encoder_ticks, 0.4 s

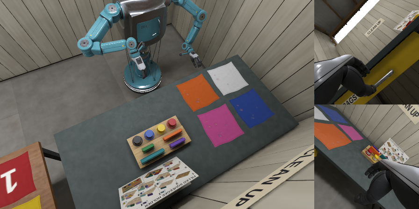R joints 81 61 -76 135 48 -84 73, 449 -217 974, 0 0 -100, 100 0 0, 64, tips 15 8 125, 21 87 125, 4 87 125. L joints 43 54 -108 86 -71 -78 149, 466 334 747, 80 -1 -60, -60 0 -80, 38, tips 15 -20 124, 21 -73 125, 4 -73 125. Torso joints 293. Base. Camera 1116 -522 2016, -34 24 -91, 48 88 6
2966,2737,1183,3582,2594,1094,2884,64,15,8,125,21,87,125,4,87,125,2537,2660,824,3031,1242,1163,3741,38,15,-20,124,21,-73,125,4,-73,125,293,0,0,2048

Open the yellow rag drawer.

2966,2737,1183,3582,2594,1094,2884,64,15,8,125,21,87,125,4,87,125,2527,2628,830,2971,1234,1158,3769,38,15,-20,124,21,-72,125,4,-74,125,293,0,0,2048
